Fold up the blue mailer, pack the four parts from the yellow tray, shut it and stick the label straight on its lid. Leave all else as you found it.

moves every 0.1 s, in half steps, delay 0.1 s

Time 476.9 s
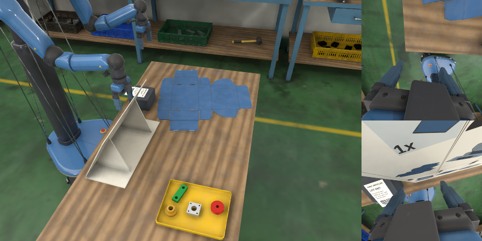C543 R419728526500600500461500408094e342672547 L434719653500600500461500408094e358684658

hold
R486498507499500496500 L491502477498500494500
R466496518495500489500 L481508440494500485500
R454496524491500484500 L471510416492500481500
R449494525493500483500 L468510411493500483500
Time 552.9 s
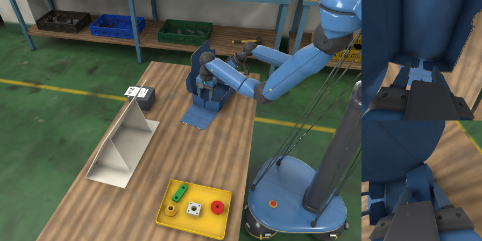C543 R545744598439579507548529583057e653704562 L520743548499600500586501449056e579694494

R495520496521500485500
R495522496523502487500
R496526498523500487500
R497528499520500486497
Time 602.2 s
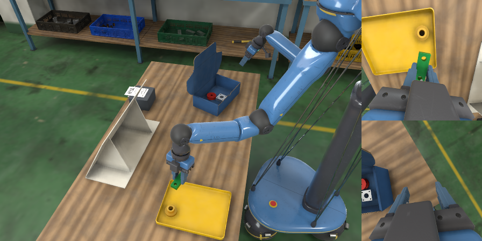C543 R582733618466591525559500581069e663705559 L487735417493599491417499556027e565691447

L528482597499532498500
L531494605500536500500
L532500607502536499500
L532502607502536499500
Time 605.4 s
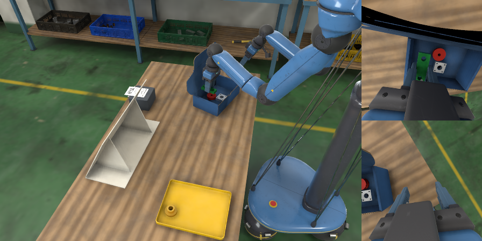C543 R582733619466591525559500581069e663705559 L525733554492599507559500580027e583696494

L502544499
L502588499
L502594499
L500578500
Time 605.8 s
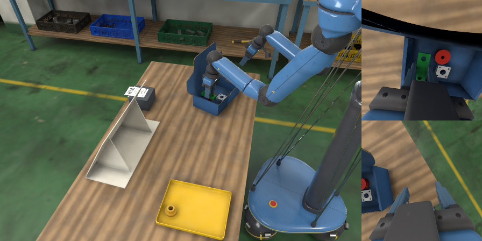C543 R582733619466591525559500581069e663705559 L525745553492600506559500580027e584696492

L500562500
L502546499501500502515
L502524499501500502514
L500508500
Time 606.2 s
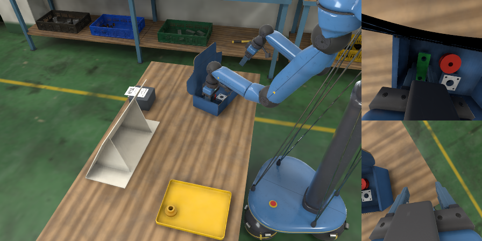C543 R582733619466591525559500581069e663705559 L525758553492599507559500580027e585697491

hold
hold
hold
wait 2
L502454499
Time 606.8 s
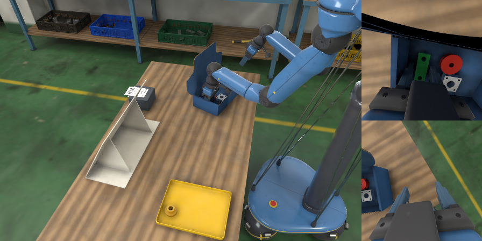C543 R582733619466591525559500581069e663705559 L525758553491599507559500580041e585697491

L500410500
L499394498
L498398489
L487422460
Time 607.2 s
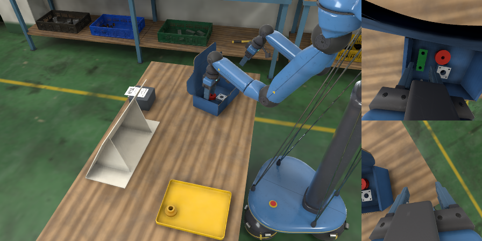C543 R582733619466591525559500581069e663705559 L525740553491599507559500580041e585697492

L477452428497500499503
L473480407
L470494399500500500505
L470500397
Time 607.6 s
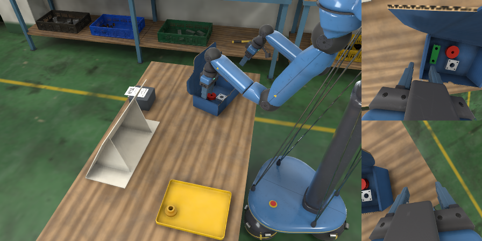C543 R582733619466591525559500581069e663705559 L520731537491599507559500580041e584698487

L470498399498500501506
L471498401498500501500
L471500401
L470502399
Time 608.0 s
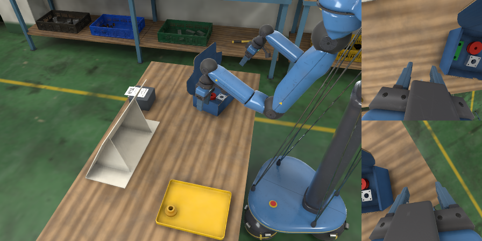C543 R582733619466591525559500581069e663705559 L514731515491599507559500580047e586701477

L470500399498500501504
L468500401
L468500401
L468498401
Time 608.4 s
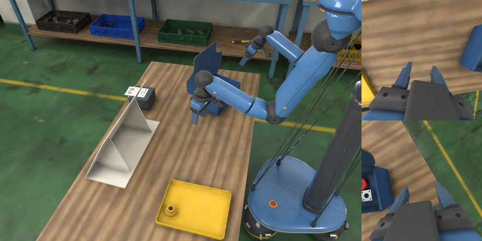C543 R582733619466591525559500581069e663705559 L507731492491599507560500580051e585701471

L470498399
L470500399
L468500401500500500503
L468500401
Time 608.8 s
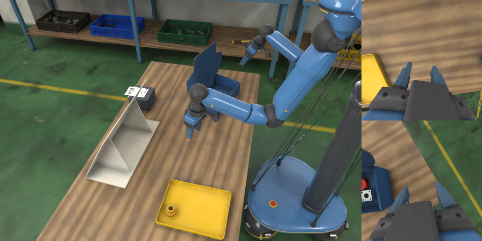C543 R582733619466591525559500581069e663705559 L501731470491599507560500580051e582701465

L468498401
L471500401
L471500401498500501503
L468498401
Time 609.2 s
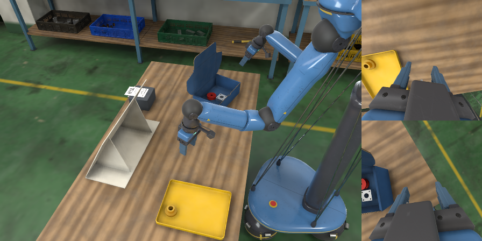C543 R582733619466591525559500581069e663705559 L494731448491599507560500580054e575698458

L468498401
L470500399
L471500401
L469498402499498498500
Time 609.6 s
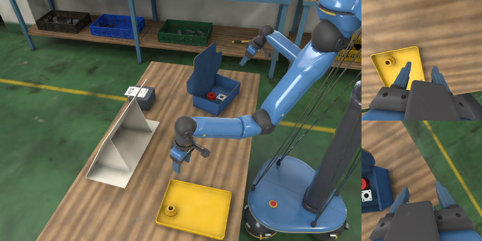C543 R582733619466591525559500581069e663705559 L488731426491599507560500580054e567693449

L468498401
L470498399
L470506404
L476532427
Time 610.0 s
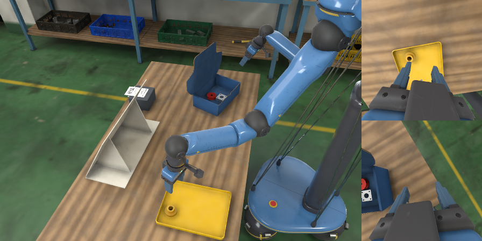C543 R582733619466591525559500581069e663705559 L481731404492599507559499581054e558684437

L485556450
L493542476
L497514495
hold
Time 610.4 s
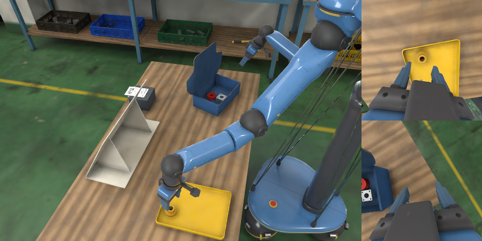C543 R582733618466591525559500581069e663705559 L478740394492599507559499581054e553676430

hold
hold
hold
hold
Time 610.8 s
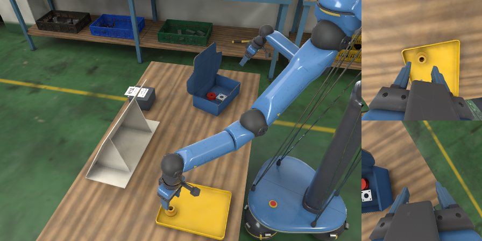C543 R582733619466591525559500581069e663705559 L478739395491599507559500581054e553676430

hold
L501500502
hold
hold
hold
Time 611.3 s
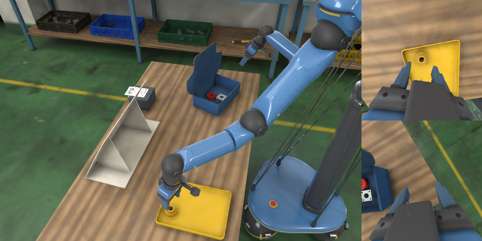C543 R582733619466591525559500581069e663705559 L478740395491599507559500581054e553676430

L495540503
L492578506
L493576505
L496556501
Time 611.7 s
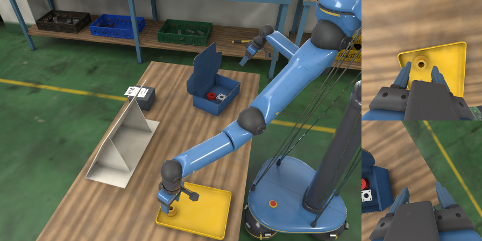C543 R582733619466591525559500581069e663705559 L477750396492599507559499581054e551674430

L500530500
hold
hold
L500498500500500500460
